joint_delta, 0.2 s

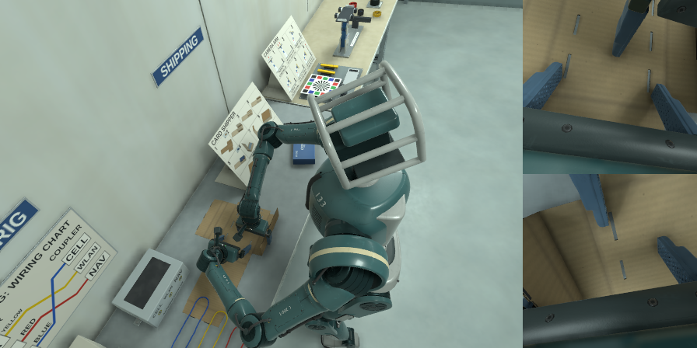R joints 68 22 -100 103 63 -78 9, 373 -41 18, 5 -2 -100, 97 -23 5, 110. L joints 47 24 -68 75 -83 62 107, 448 -6 17, -18 -69 -70, -97 25 0, 110. Torso joints 434. Base. Camera 107 542 1168, 20 -60 -77, -98 -16 -12

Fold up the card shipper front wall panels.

R513504511503508490496500 L495498493494491498497500 B500500500
